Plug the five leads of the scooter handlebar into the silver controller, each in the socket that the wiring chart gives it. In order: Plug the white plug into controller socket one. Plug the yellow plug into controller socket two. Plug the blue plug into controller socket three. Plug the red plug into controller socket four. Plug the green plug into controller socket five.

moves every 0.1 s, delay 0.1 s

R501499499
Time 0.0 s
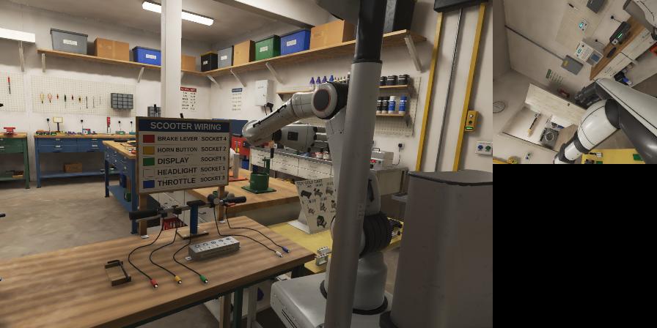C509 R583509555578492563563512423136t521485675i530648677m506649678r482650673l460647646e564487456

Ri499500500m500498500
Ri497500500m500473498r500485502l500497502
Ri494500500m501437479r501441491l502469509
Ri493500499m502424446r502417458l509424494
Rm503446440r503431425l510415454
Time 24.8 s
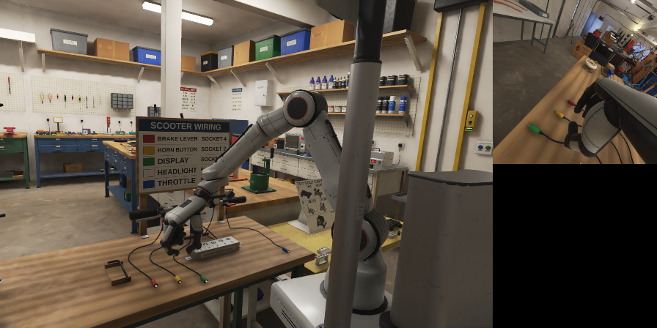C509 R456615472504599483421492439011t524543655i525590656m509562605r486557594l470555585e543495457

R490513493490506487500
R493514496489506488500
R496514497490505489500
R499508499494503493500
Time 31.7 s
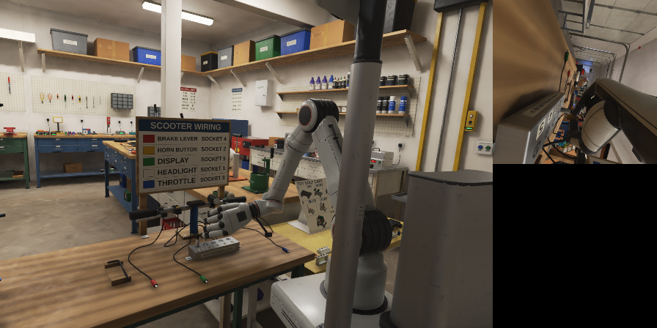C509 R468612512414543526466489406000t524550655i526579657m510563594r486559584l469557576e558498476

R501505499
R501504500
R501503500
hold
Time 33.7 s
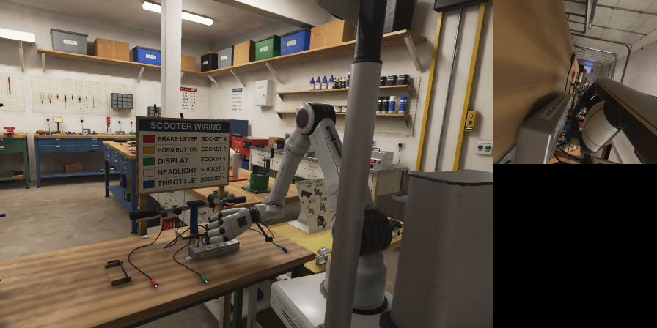C509 R469618512414543527466491406000t523552655i526578657m510564590r485561580l468559573e557500478

R501504499
R501506499
R501506498
R501507498
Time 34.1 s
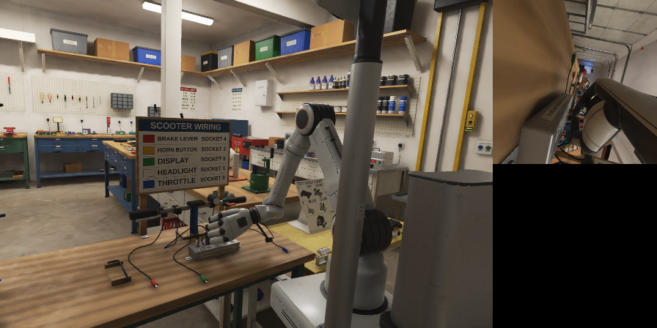C509 R469618512414543527466491406000t521552655i526579658m510564590r485561580l468559573e557501479

R501507499500500500500t507521489m500500499
R501507499
R501505499
R501506499
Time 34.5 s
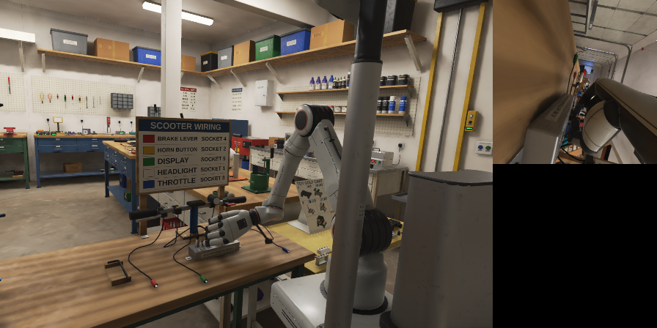C509 R469620512414543527466491406000t521552654i526579658m510564589r485561580l468559573e556502480

hold
R501505499
hold
hold
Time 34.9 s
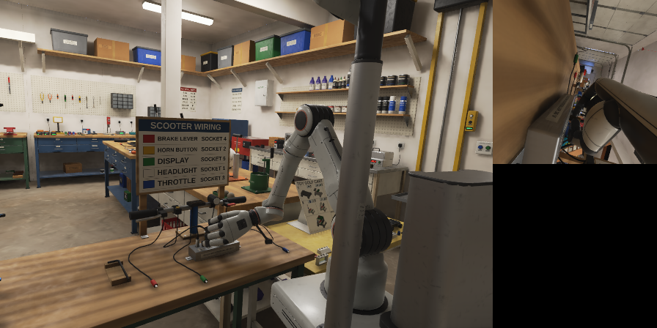C509 R469620512414543527466491406000t521552654i526579658m510564589r485561580l468559573e556502480

R501501498t506519490i504481488l501500499
R501499498t505515493i503484491
R501498498t505512494i503487492
R502497498t505511495i503489493
Rt504509495i502490494
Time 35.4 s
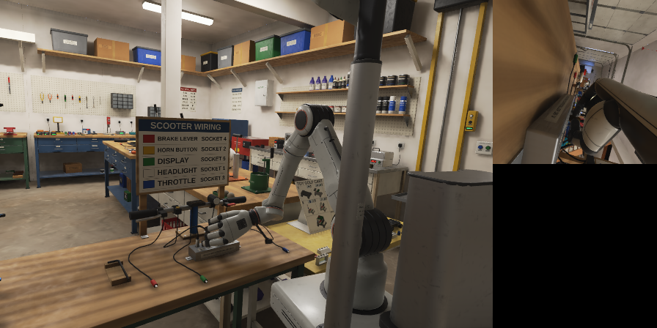C509 R469620512414543527466491406000t521552655i526579658m510564589r485561580l469559572e556501479

Rt503508496i501491495
Ri501492495
Rt503508497i501493496
Rt502506498i501495497
R501499499t500502499i500498499
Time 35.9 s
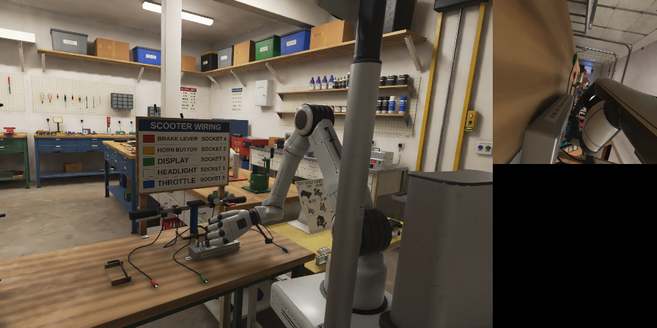C509 R469619512414543527466491406000t522551655i527578657m510564589r485561580l469559572e557501479

R501500499t500499500i500501500
Rt500498500
Rt500498500i500502500
Rt500497500i500503500
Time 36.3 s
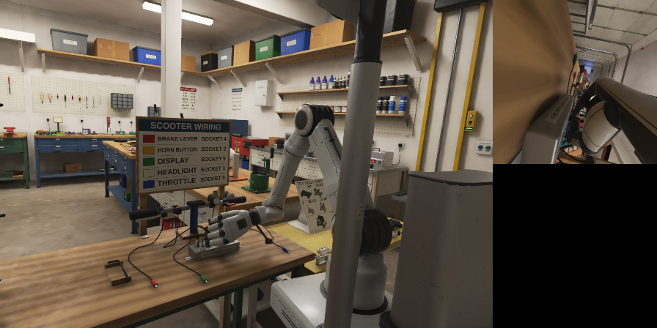C509 R469620511414543527466491406000t522550655i526579657m510564589r485561580l469559572e556501479

R502499499t501495500i499508500m500499503r500499502l500499502
R506498497t501493499i498509499m499499508r501496505l501498505
R511496495t502496500i499507499m499500510r500497509l502496506
R516492493499501499500t501499500m499500509r500500506l501498507
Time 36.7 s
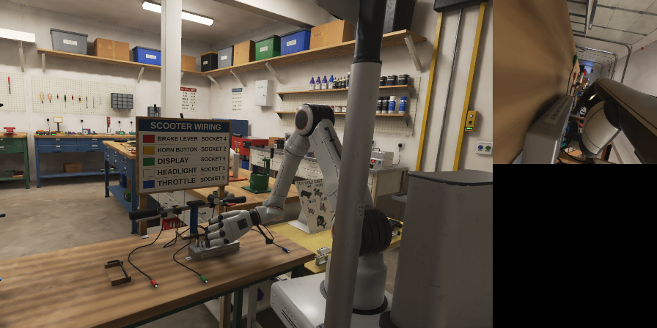C509 R470619511414543527466491406009t523545655i525587657m509563592r486559582l469558574e557501479

R519490492497502496500m500499507r500500504
R519489491493503492500m500499505r500500503l500500505
R517489493490505488500m500500503r500500503l501500502
R516489495489506487500m500500503r500500503l501500503
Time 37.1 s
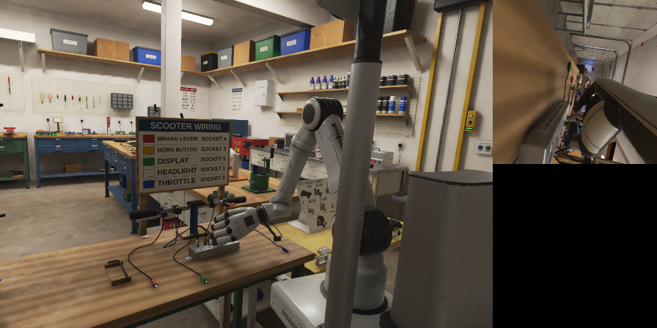C509 R477616508418550527463488408011t524544655i525590657m509562603r486558589l469556582e562496473

R517490496488506486500m500500502r500500503
R518491498488505486500r500499502
R519491499489505487500
R521492502489506487500r500499501
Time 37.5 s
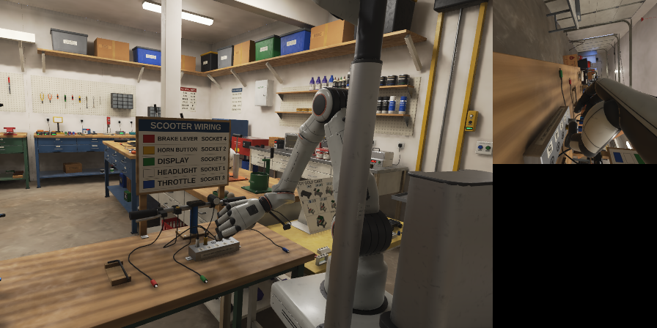C509 R486613506432570523452482414011t524544655i525590657m509562605r486558593l470556584e567490464

R523493504489506486500
R526494506489506486500
R527496508489505487500
R529497510489505487500
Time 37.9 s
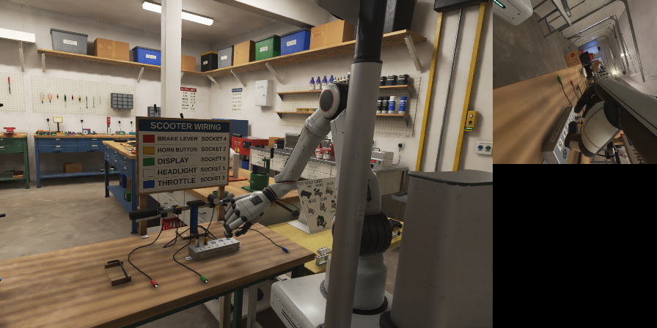C509 R497611508450585516440480423011t524544655i525590657m509562605r486557594l470556585e570487459

R531498512488506486500
R533500514488506486500
R533502515489505486500
R534503517489505486500
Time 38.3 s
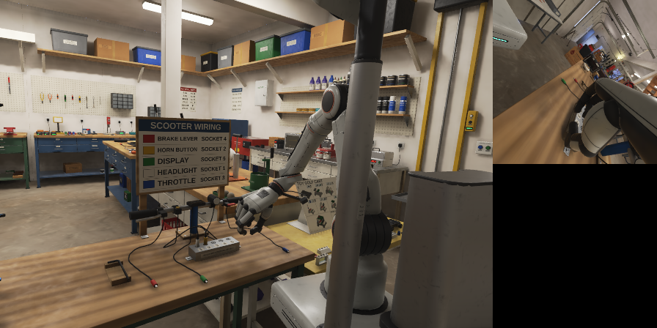C509 R511611513469595504430480432011t524544655i525590657m509562605r486557594l470556585e572488462

R535505518489506486500
R534507518489506486500
R533508517489505486500
R531509517489505486500
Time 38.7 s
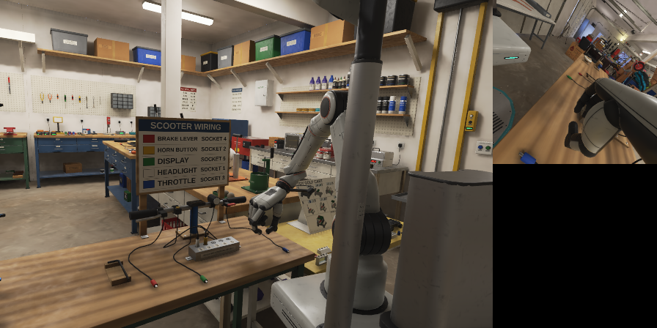C509 R527613520489599489420485442011t524544655i525590657m509562605r486557594l470556585e573492471

R529511516490505486500
R526513514490505486500
R522514512489505485500
R515515509489505486500
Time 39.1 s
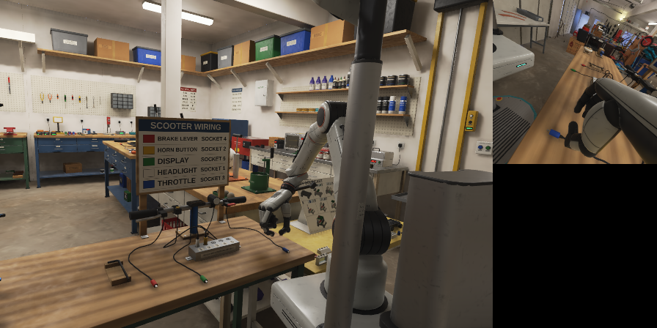C509 R540618527508596473413493451011t524544655i525590657m509562605r486557594l470556585e573499482

R509515506490505487500
R504510502494503492500
hold
hold
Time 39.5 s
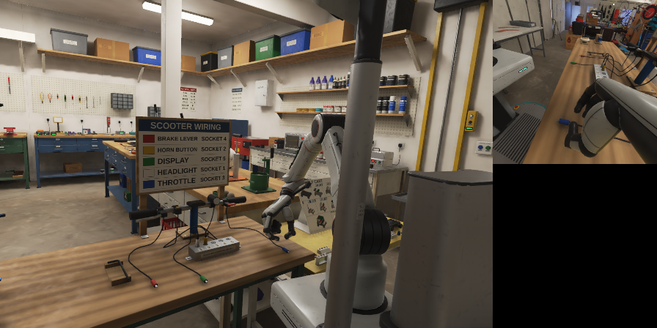C509 R546623529522588458410502457011t524544655i525590657m509562605r486557594l470556585e572508491

hold
R503506493501499500500
R506512488501498499500
R507516487
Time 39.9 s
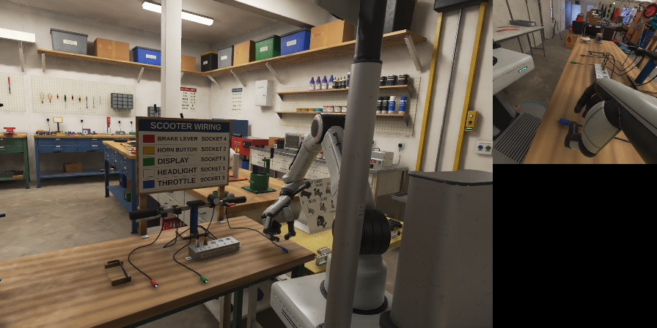C509 R546624528522588459410503457011t524544655i525590657m509562605r486557594l470556585e572507491

R505517490501499500500
R503515494
R501510498
R501504499
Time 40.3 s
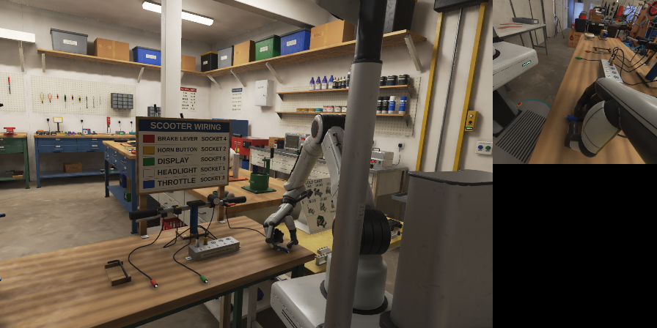C509 R548632524524589460411504456011t524544655i525590657m509562605r486557594l470556585e572508492

hold
Rt500505500i500496501
hold
Ri500496501
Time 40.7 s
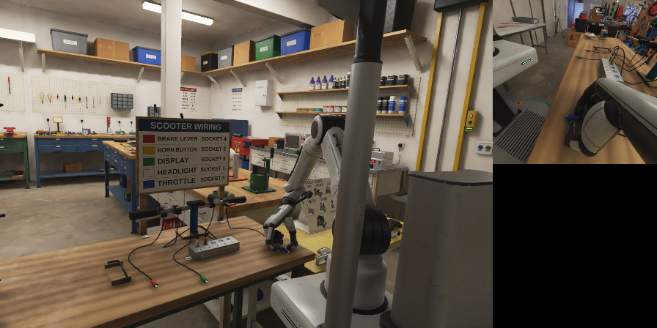C509 R548632524523589460411504455007t524546655i525588656m509562605r486557594l470556585e572508492

Rt500502500i500496500
Rt500502500i500496500
Rt500502500i500496500
Rt500503500i500496501
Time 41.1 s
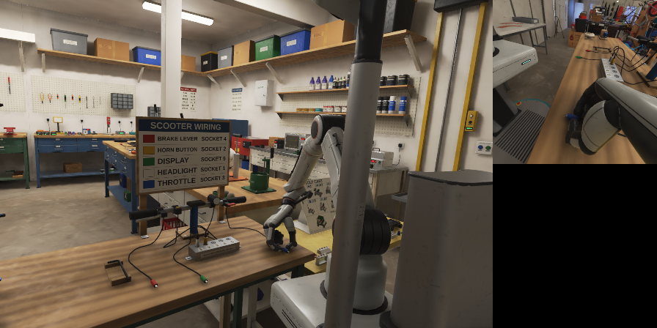C509 R548633524523589460411503455002t525549654i526583656m509562605r486557594l470556585e572508492

Rt500503500i500496501
Rt500499500i500501500
Rt500501499i500499499m500500499r500500499l500500499
Rt500503498i500497498m500500496r500500496l500500497
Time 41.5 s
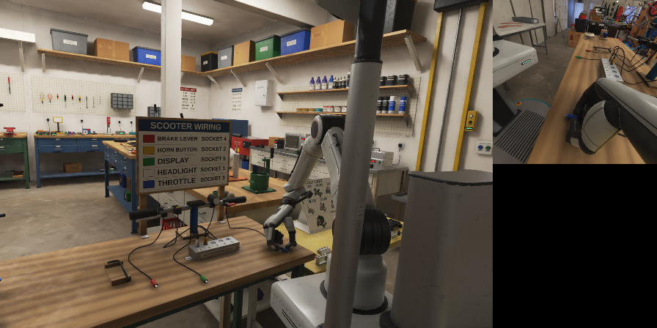C509 R548633524523589460411504455000t525551654i526582656m509562605r486557594l470556585e572508492

Rt500504498i500495498m500499495l501500496
Rt500504498m500500495r500500496l501501496
Rt501505499i501496499m500500495r500500496l501501496
Rm500500496r500500496
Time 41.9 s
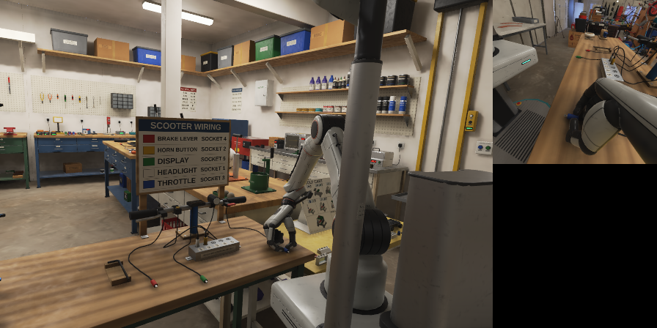C509 R548633524523589460411504455000t525551654i526580655m509562600r486557589l470556580e572508492

Ri501496499m500500496r500501496l500501497
Rt500505498i500495498m500500496r500501496l500501497
R500498498m500500496r500501496l500501497
R500493498m500500496r500501496l500501497
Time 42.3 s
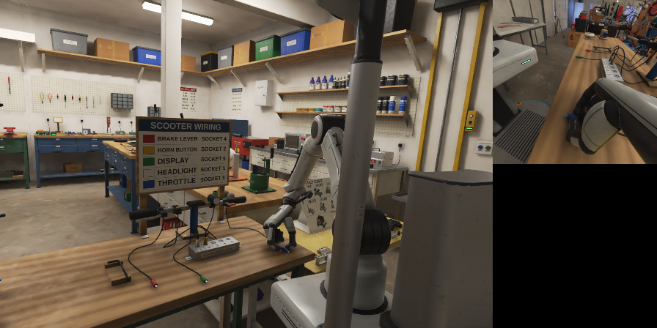C509 R548633524523589460411504455000t525552654i526580656m509562594r486557584l470558576e572508492

R498486498t501504499i501496499m500501497l500501497
R496478498502499502500t500502499i500497499m500502498r499502498
R492475496505497505500t500501499i500498499m500501501r499502500l501500501
R488474495508495510500m500500503r499501502l501499502
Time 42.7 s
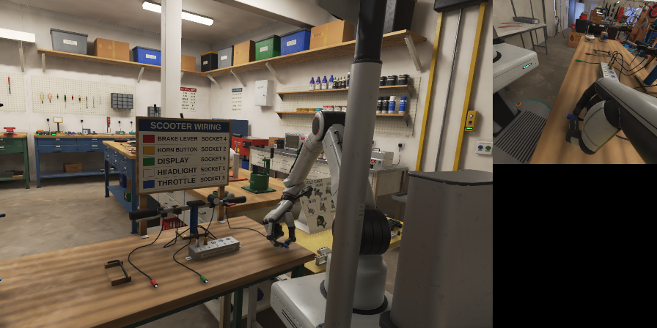C509 R547626524522590463411503454000t525552654i526581656m509563590r486559580l469559573e572505489

R485476494509494513500t500502499l501499503
R482478493510494514500t500503499i500497499l500499501
R479481492510494513500t501504499m500501499r500501499
R476482492511494513500i501496498m500501498r500501498l500501498
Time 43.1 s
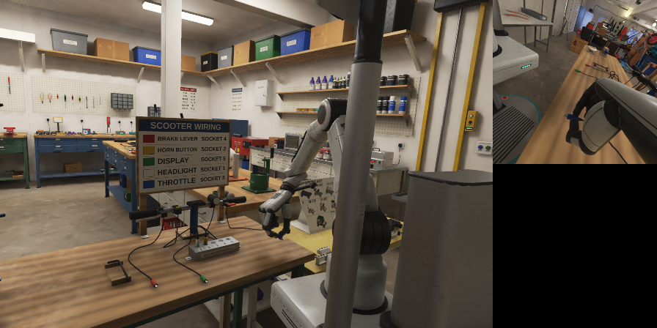C509 R539616522507597478416494446000t524551654i526581656m509563593r486559583l469558575e573496478

R474484492510495514500t501505498i501495497m500501497r500502497
R473486491510494514500i501494497
R471489491511494514500t500505498m500500498l501501499
R469490491511494514500
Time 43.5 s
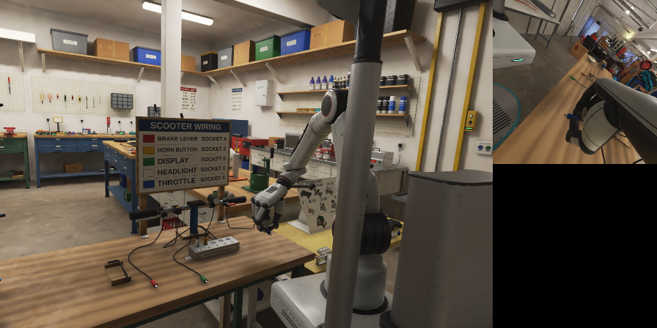C509 R526610519489599494424488437000t525552654i526580656m509564590r486561580l469559573e573490467

R468492491510494514500
R468494492510494514500
R468496493510494514500
R468497493511494514500
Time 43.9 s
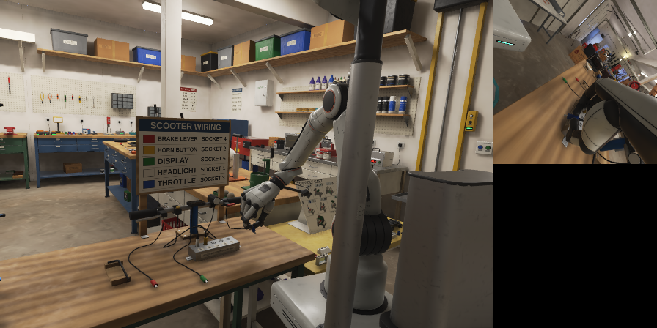C509 R510607516469595508433484428000t525552654i526580656m509564589r486561580l469560573e572487460

R469499494511494514500
R470501495511494514500
R471502496510494514500
R472504497510494515500
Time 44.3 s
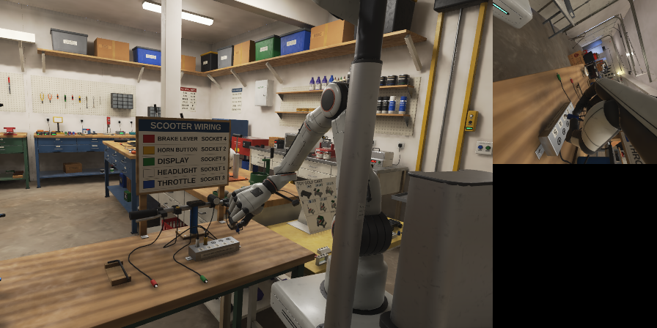C509 R495606514449584519443484419000t525552654i526580656m509564589r486561580l469560573e570487458

R474506499511494515500
R476508500511494514500
R479508502511494514500
R481510503511493514500
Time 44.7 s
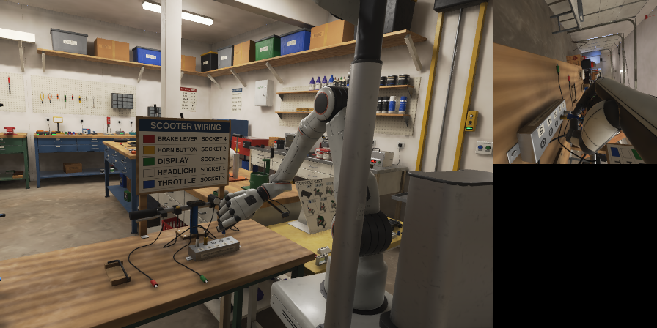C509 R483608514431568525455487412000t525552654i526580656m509564589r486561580l469560573e567489463

R485511506511493514500
R488512508511494514500
R493510506508496511500
Ri501496498r500500499
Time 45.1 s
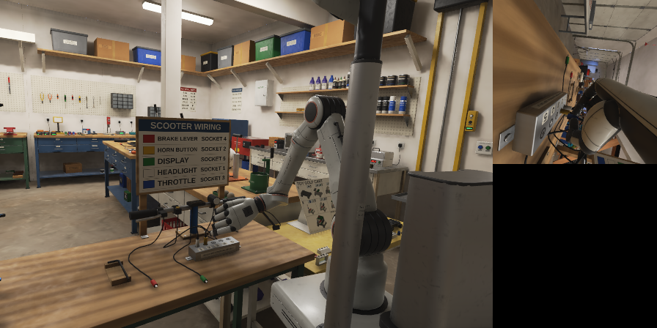C509 R475612516417548527466493406000t525552654i526580656m509564589r486561580l469560573e562495473

R501500500501500501500t500502499i500497499
Ri500498499m500500502r500499502l501499502
Rm500499504r500499503l501498503
Rm500499504r500499503
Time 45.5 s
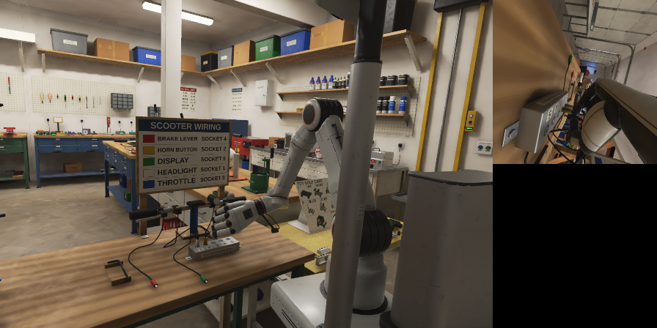C509 R475612517415546527466494406000t525551654i526580656m509564590r486560581l469559574e562497475

R500502499m500499503r500499502
R500507500
R501509500
R501507500
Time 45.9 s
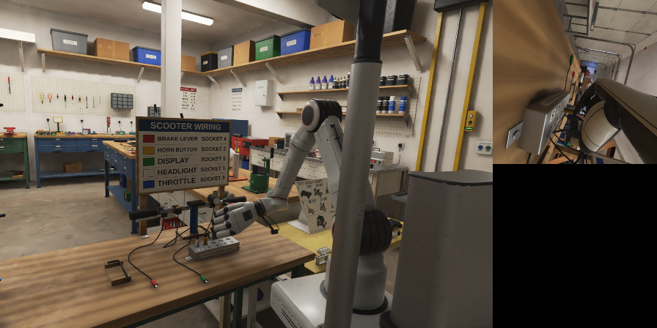C509 R475615517416546527466494406000t525551654i526581656m509562594r486559584l470558575e561498476

R501503499
hold
hold
hold
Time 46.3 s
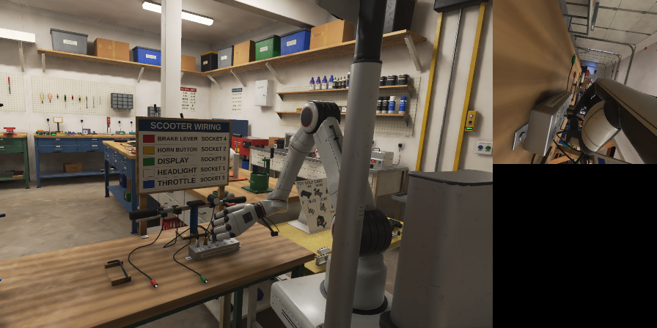C509 R475616517416546527466494406000t524552654i526581656m509562594r486559584l470558576e561499478

R501500499t501503499i501497499m500500502r500500501l500500501
R501501500t501506498i501494497m500500501
R501501500t502509496i502491495m500501499r499501499l500501499
R502501500m500501497r499501497l500501498
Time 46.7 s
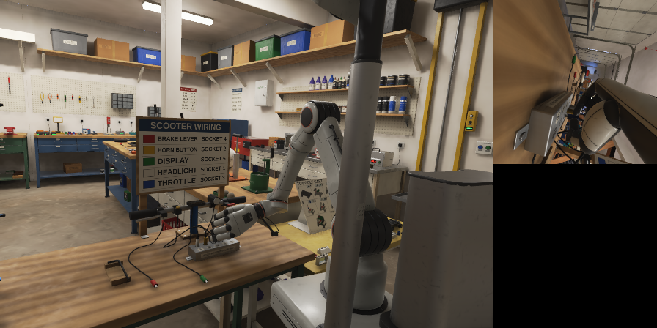C509 R475617517416546527466494406000t524552654i526580656m509562595r486559584l469558576e561499478

R502502499t502511495i502490495m500501496r500501496l500501497
R502503499t502513494i502488494r500501497
R502503500t502515493i502486492m500501498
Rt503517492i503484491m500501498
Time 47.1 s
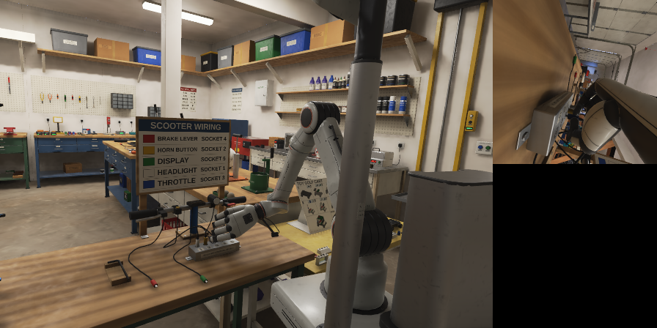C509 R475617517415546527466494406000t524553654i526580656m509563591r486560580l469559573e561499479

R502503499t504518491i504482490r500501499l501501499
Rt503519490i504481489
R501503499
R501504499
